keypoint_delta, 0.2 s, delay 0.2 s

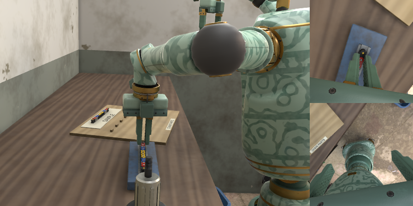R 212 33 1343, 0 100 0, 59 0 81, 110. L -17 307 861, -1 100 8, 99 0 16, 9. Camera 1205, 1 23 97, 100 -5 0

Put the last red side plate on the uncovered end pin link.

R500500500 L500500500515501503485501498
